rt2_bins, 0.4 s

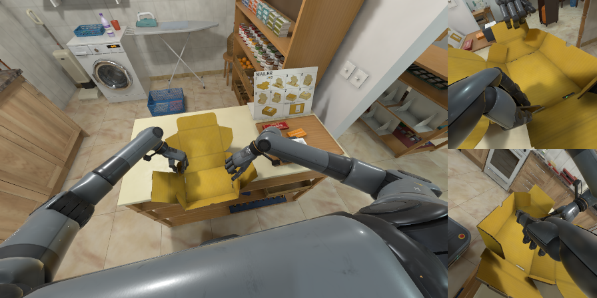R 416 -154 957, 0 0 -100, -1 100 0, 0, tips 67 95 79, 27 73 101, 6 75 107, -15 70 102. L 502 126 903, -34 5 -94, 0 100 5, 5, tips 17 -31 124, 24 -52 125, 6 -53 124, -13 -55 121. Base. Head -12 55. Camera 121 -15 1580, 56 -12 -82, -21 -98 0

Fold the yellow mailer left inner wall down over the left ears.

0 128 128 128 128 128 128 255 128 128 128 128 128 128 128 128 128 128 128 128 118 127 124 120 94 129 255 132 97 113 126 144 119 128 135 123 128 132 127 128 128 128 128 128
